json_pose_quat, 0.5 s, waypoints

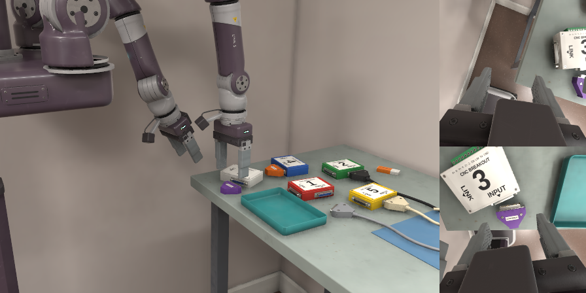R 426 -168 64, 1 0 -100, 18 -98 0, 72. L 383 -8 61, 47 6 -88, 16 -99 1, 66. Camera -143 -1059 471, 49 82 -31, 86 -51 1
{"right": {"position": [0.426, -0.168, 0.064], "rotation": [0.002, 0.996, 0.088, 0.003], "gripper": 0.072}, "left": {"position": [0.383, -0.008, 0.061], "rotation": [0.013, -0.966, -0.078, -0.245], "gripper": 0.066}}

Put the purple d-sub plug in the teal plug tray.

{"right": {"position": [0.428, -0.165, 0.016], "rotation": [0.000, 0.997, 0.080, 0.006]}, "left": {"position": [0.384, -0.008, 0.061]}}
